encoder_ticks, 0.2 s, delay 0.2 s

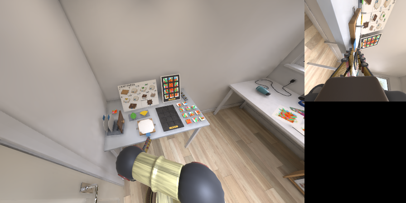R joints -65 18 81 79 -91 79 82, 424 199 35, 90 -39 -19, 22 4 97, 13. Torso joints 258. Base. Camera 54 192 929, 68 -4 -73, -6 -100 0
1309,2257,2974,2944,1010,2947,2977,13,258,0,0,2048

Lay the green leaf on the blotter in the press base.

1323,2184,2930,2985,1061,2883,2933,53,258,0,0,2048
